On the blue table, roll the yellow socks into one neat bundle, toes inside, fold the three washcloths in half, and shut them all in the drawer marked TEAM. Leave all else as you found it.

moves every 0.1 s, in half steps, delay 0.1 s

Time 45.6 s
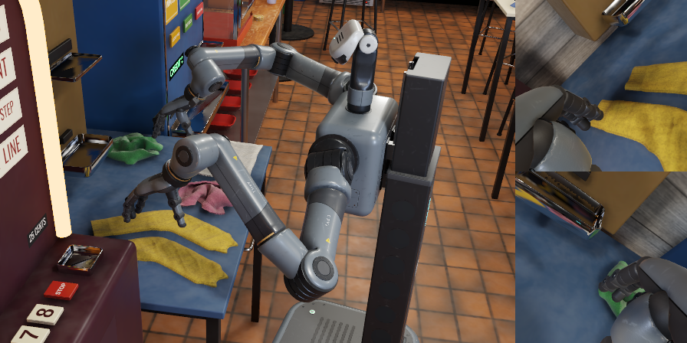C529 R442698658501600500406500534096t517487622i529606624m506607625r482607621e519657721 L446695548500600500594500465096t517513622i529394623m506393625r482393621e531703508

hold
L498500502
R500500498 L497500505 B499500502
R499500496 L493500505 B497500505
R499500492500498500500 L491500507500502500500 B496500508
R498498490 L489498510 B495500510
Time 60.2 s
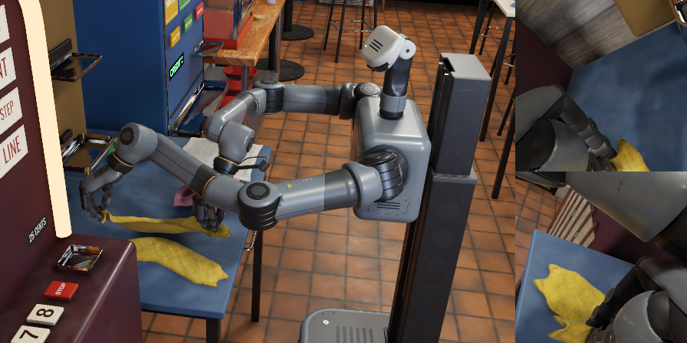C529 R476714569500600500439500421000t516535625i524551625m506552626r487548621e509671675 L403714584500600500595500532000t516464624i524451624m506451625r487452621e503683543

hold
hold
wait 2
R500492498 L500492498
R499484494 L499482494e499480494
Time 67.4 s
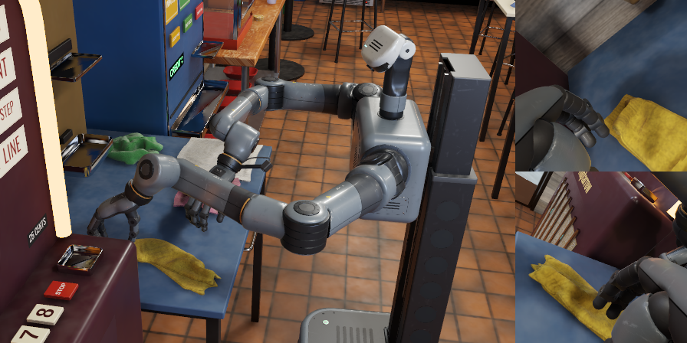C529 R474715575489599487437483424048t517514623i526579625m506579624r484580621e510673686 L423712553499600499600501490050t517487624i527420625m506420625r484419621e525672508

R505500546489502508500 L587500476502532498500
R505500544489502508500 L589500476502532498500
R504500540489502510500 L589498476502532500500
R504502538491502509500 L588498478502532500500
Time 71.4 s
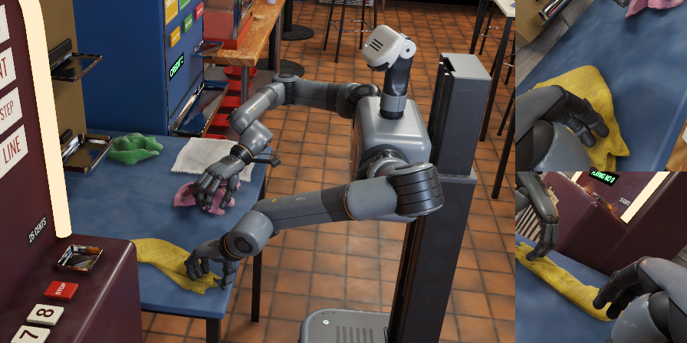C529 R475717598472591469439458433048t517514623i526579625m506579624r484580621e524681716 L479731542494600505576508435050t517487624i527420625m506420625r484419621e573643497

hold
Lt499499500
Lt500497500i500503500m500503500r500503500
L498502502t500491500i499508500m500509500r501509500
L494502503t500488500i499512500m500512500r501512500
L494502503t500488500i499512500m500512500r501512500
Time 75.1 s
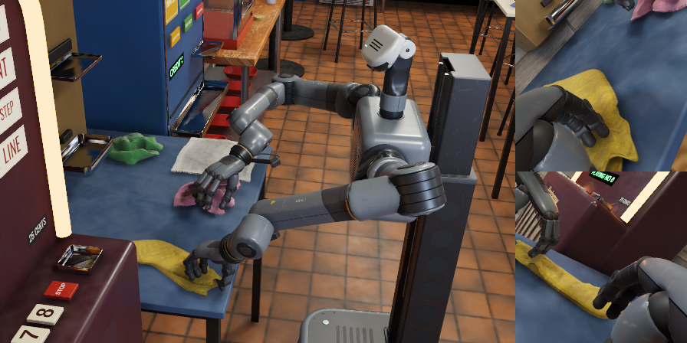C529 R475717598472591469439458433048t517514623i526579625m506579624r484580621e524681716 L478730541490599508575513435050t517486623i527420625m506420625r484420621e575642498

L502502498502500502500
L500502498503500504500
L500500500
hold
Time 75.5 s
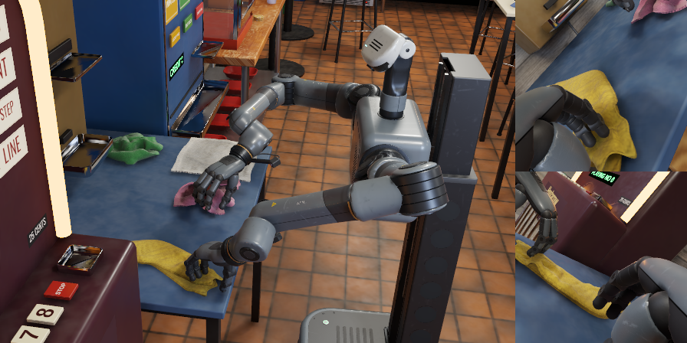C529 R475717598472591469439458433048t517514623i526579625m506579624r484580621e524681716 L478730540488599510575515436050t517486623i527420625m506420625r484420621e576642498

hold
hold
L500504500497500496500
L500506500495500495500
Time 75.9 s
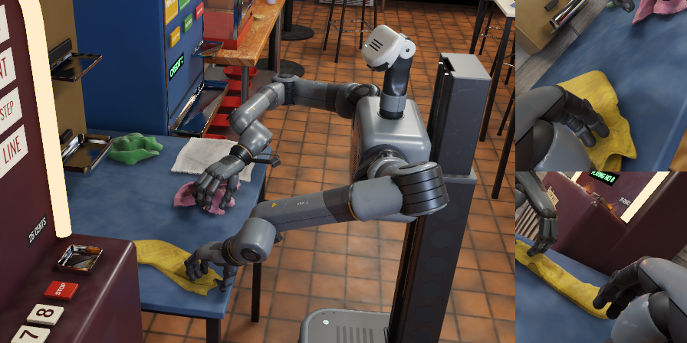C529 R475717598472591469439458433048t517514623i526579625m506579624r484580621e524681716 L478730540488599510575515436050t517486623i527420625m506420625r484420621e576642498

L500506500
hold
hold
L500506500502500502500t499501501
L500508500505500503500
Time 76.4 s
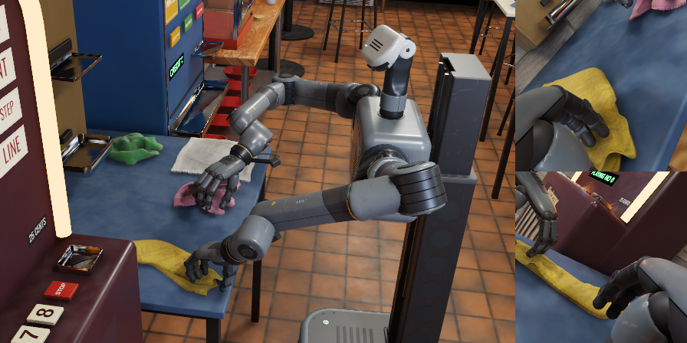C529 R475717598472591469439458433048t517514623i526579625m506579624r484580621e524681716 L478731540490599507575512435049t517486623i527420625m506420625r484420621e575642498

hold
Lt500501500
hold
hold
L500510502497500494500
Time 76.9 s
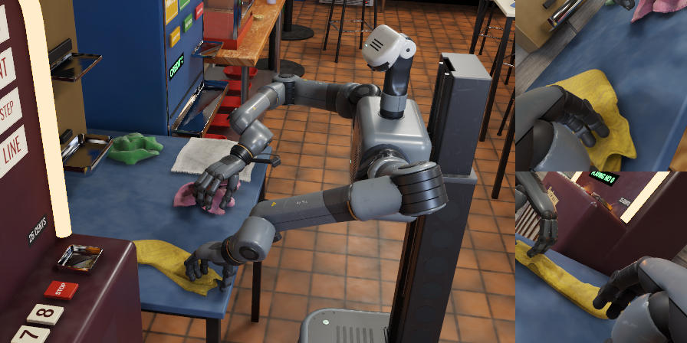C529 R475717598472591469439458433048t517514623i526579625m506579624r484580621e524681716 L478731540489599509575514436050t517486624i527420625m506420625r484420621e575643498

L500508502493500491500
L500506502495500493500
Lt500503500
hold
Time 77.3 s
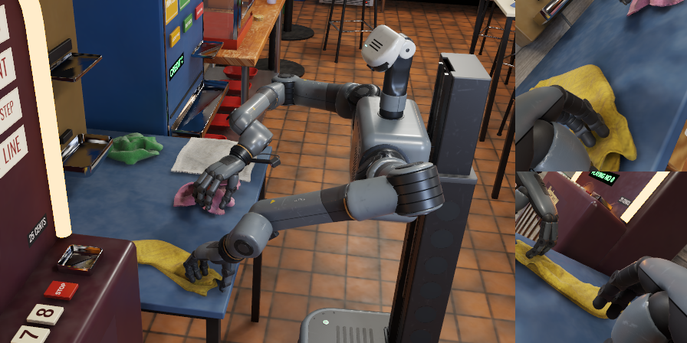C529 R475717598472591469439458433048t517514623i526579625m506579624r484580621e524681716 L478731540494600505576508435049t517485624i527420625m506420625r484420621e573643498

hold
L498504502t500496500i500505500m500505500r500505500
L496504503t500495500
L495504505502500502500t500495500i499506500m500505500r500505500
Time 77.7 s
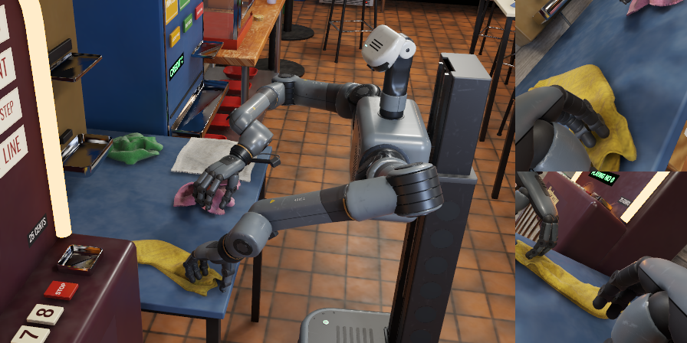C529 R475717598472591469439458433048t517514623i526579625m506579624r484580621e524681716 L478731541494600505576507435048t517486624i526422625m506422625r485422621e573643497

L495504505t500495500i499506500m500506500r500505500
L495504505503500504500t500495500i499506500m500505500r500505500
Li499506500m500506500r500505500
L496506503503500504500t501495500i499506500m500506500r500505500
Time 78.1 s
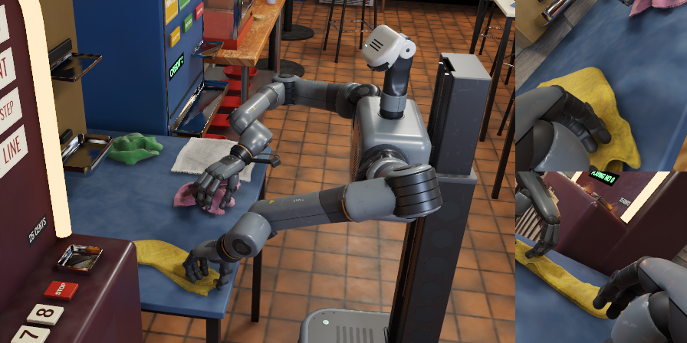C529 R475717598472591469439458433048t517514623i526579625m506579624r484580621e524681716 L477731542493600506576510436036t516482624i526430625m506429625r485429621e573643497

L495506505t501495500i499506500m500506500r500505500
L495506505503500504500t501494500i499507500m500506500r500505500
L495506505505500503500t500494500i499507500m500506500r500505500
L496506503505500503500t500494500i499507500m500506500r500505500
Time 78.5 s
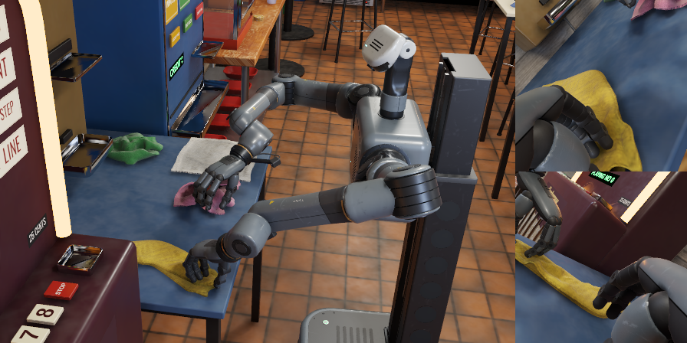C529 R475717598472591469439458433048t517514623i526579625m506579624r484580621e524681716 L476731542491599508576512436025t516479624i525438625m506436625r486435621e572644497

L494508503505500505500t500493500i499507500m500506500r500505500
L494508503505500507500t501493499i499507499m500506499r500505500
L495508505505500507500t501493499i499508499m500506499r500505500
L496508503505500507500t501494500i499507499m500506500r500505500
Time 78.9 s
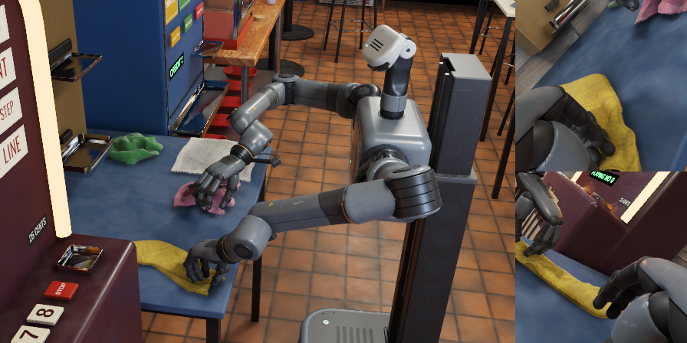C529 R475717598472591469439458433048t517514623i526579625m506579624r484580621e524681716 L475731543486598511575517436011t517472623i524446625m506444624r486441621e572644497

L498508502505500505500i499506499m500505500r500505500
Lt500496500m500505500r500505500
L498508502t500494500m500506500r500505500
Lt500493500r500505500
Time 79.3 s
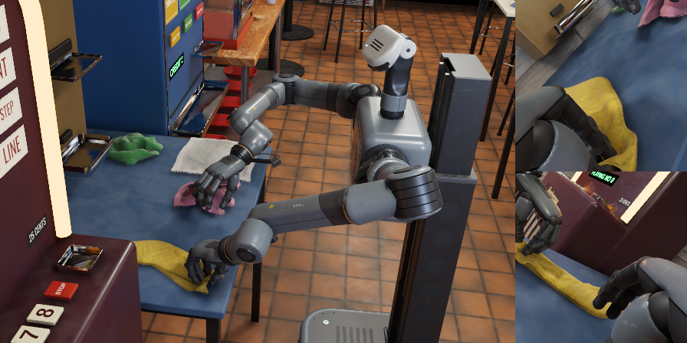C529 R475717598472591469439458433048t517514623i526579625m506579624r484580621e524681716 L475731543484598513575520437003t517469624i524451624m506449625r487446621e573644497

Lr500506500
Lt500492499
Lt502485495i499507497m500505497
Lt503473489i499515494m500509495
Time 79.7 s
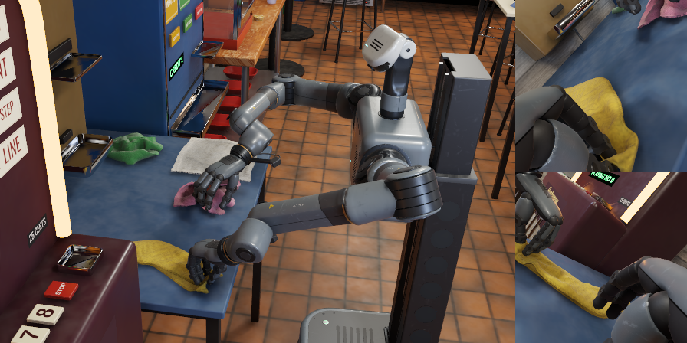C529 R475717598472591469439458433048t517514623i526579625m506579624r484580621e524681716 L475731544484598513575520437000t516466624i524450625m506451626r487452621e573644497

Lt505464483i498521490m500512493
hold
hold
hold
L500500500499500496500t506465483
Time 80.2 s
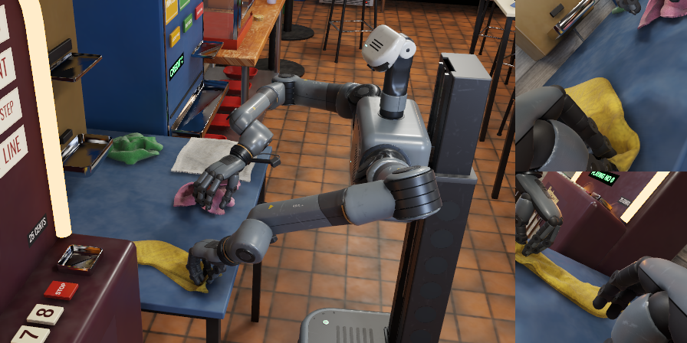C529 R475717598472591469439458433048t517514623i526579625m506579624r484580621e524681716 L474731544484598513575521437000t516465624i524451624m506451625r487453621e572644497

L498494500497500494500
L496486503493500491500
L497478505490502487500
L497476505487500484500
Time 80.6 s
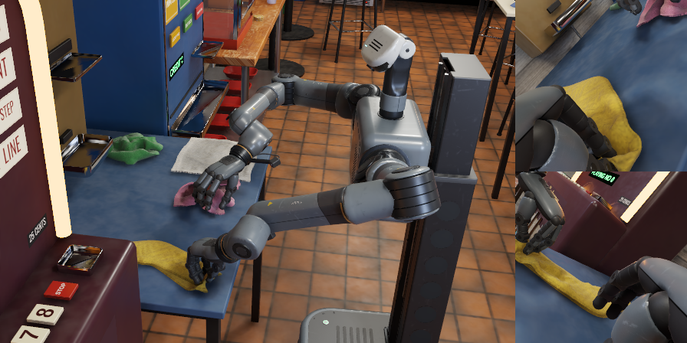C529 R475717598472591469439458433048t517514623i526579625m506579624r484580621e524681716 L474729544489599509575514436000t515464624i524451624m506451625r487453621e572644497

L495478505487500484500
L495484505485500482500
L495486507485500480500
L493488507485498480500
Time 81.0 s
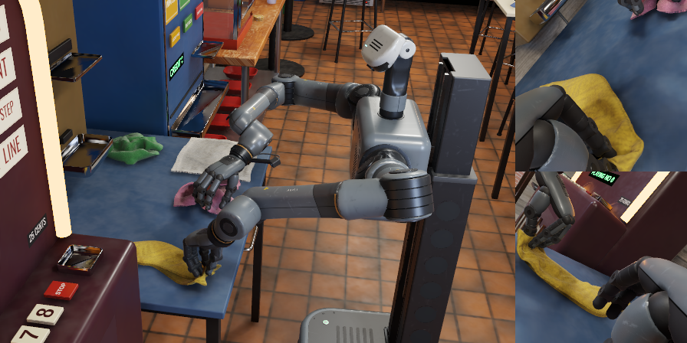C529 R475717598472591469439458433048t517514623i526579625m506579624r484580621e524681716 L474725544500600500576499435000t515464624i524451624m506451625r487453621e569646496

L491490507483500480500
L493494507483500480500
L493496509485500480500
L491496509485500482500
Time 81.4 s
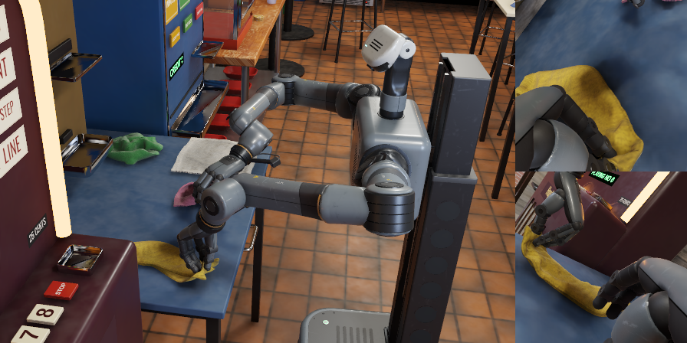C529 R475717598472591469439458433048t517514623i526579625m506579624r484580621e524681716 L473723545517598486574478437000t515464624i524451624m506451625r487453621e558655494

L493498507485500484500
L495500505490500487500e464518506
L497500505493500491500
L499498504495500495500
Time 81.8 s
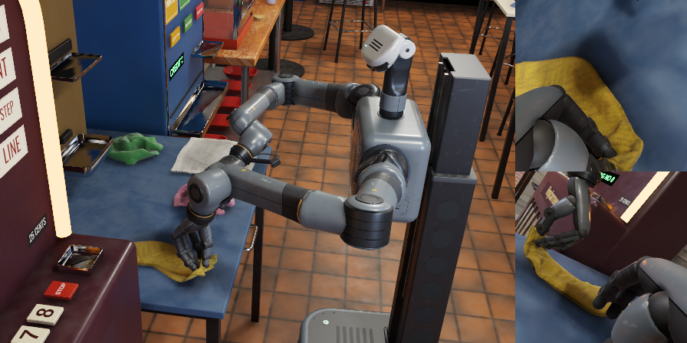C529 R475717598472591469439458433048t517514623i526579625m506579624r484580621e524681716 L472722546526594477571465439000t515464624i524451624m506451625r487453621e552659495

hold
hold
hold
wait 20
L498500502497500496500
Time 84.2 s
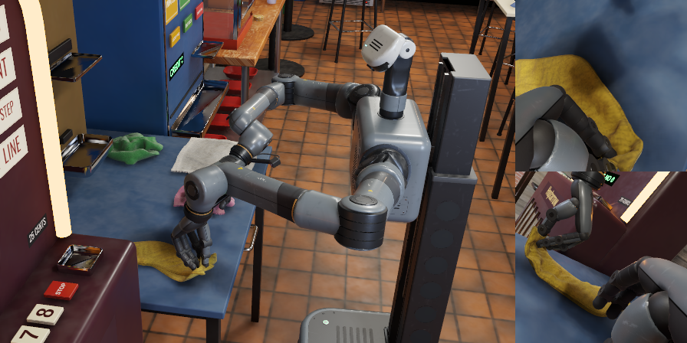C529 R475717598472591469439458433048t517514623i526579625m506579624r484580621e524681716 L471722546529593475571462440000t515464624i524451624m506451625r487453621e550660495

L495502505495500493500
L491502507492500489500
L489502510488500486500
L486502514485500482500
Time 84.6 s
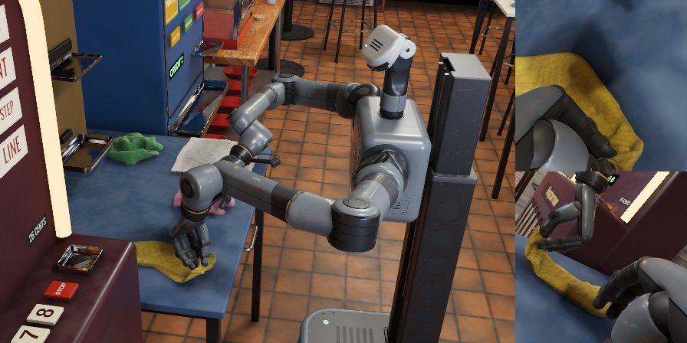C529 R475717598472591469439458433048t517514623i526579625m506579624r484580621e524681716 L471722547533590472569457441000t515464624i524451624m506451625r487453621e546663496

L484502515485500480500
L484502515483500480500
L484502515483500482500
L484502515485500482500
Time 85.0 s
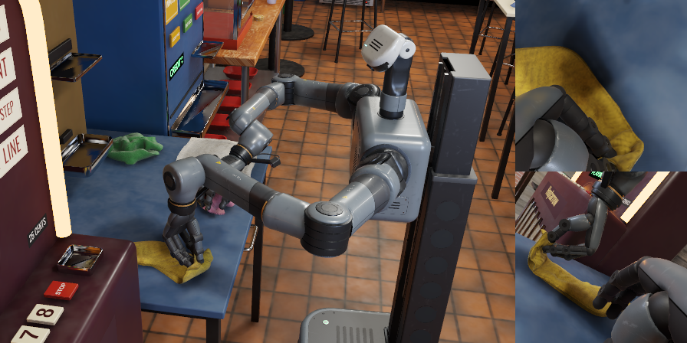C529 R475717598472591469439458433048t517514623i526579625m506579624r484580621e524681716 L468722549545581462562441447000t515464624i524451624m506451625r487453621e533669502

L484504515485500482500
L482510515485500482500
L482514515485500484500
L484518515486500486500
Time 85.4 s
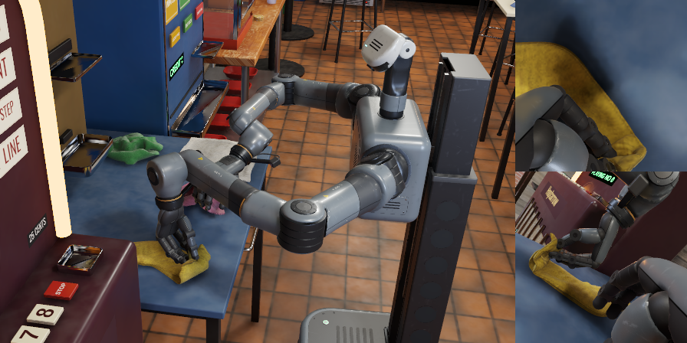C529 R475717598472591469439458433048t517514623i526579625m506579624r484580621e524681716 L464723552555569454553428455000t515464624i524451624m506451625r487453621e522673510

L486518512488500488500
L490514512492500489500e474502530
L493510507495500493500e479496524
L497504505e490496512
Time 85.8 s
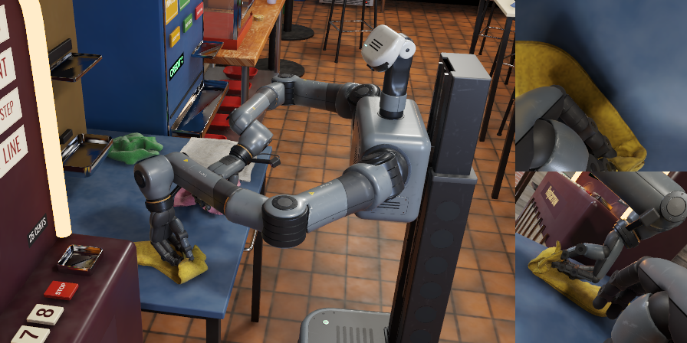C529 R475717598472591469439458433048t517514623i526579625m506579624r484580621e524681716 L461726555562558448544419462000t515464623i524451624m506451625r487453621e514675519

L498500500498502500500e498494502
L500500500e500496500
L500500500500500500500
hold
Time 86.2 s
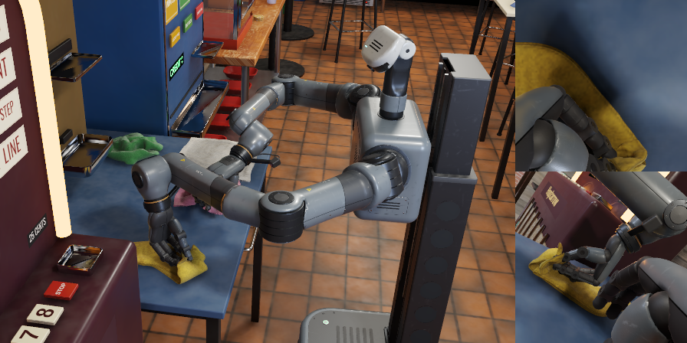C529 R475717598472591469439458433048t517514623i526579625m506579624r484580621e524681716 L461727555562557446544418463000t515464623i524451624m506451625r487453621e514674520

hold
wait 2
L498502502
L496502503
L493504505
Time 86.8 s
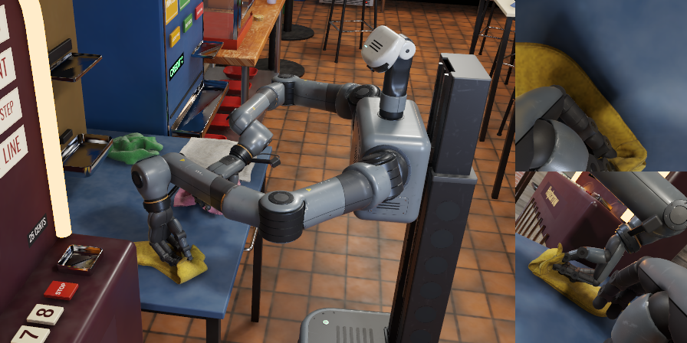C529 R475717598472591469439458433048t517514623i526579625m506579624r484580621e524681716 L461727556562557447544418463000t515464623i524451624m506451625r487453621e513675520

L491504507
L491506509
L491504507
L493504507
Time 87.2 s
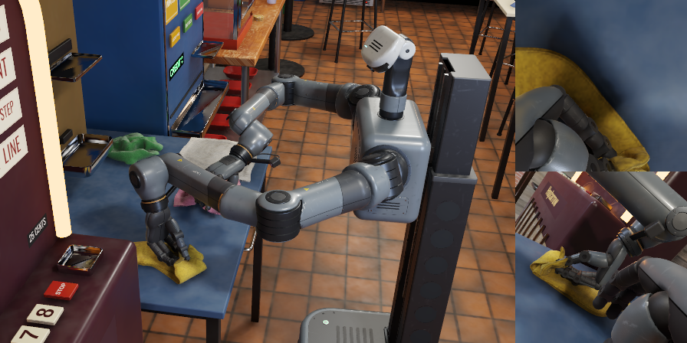C529 R475717598472591469439458433048t517514623i526579625m506579624r484580621e524681716 L459728557562557447544418463000t515464623i524451624m506451625r487453621e512675522

L495502505
L496502503
hold
hold
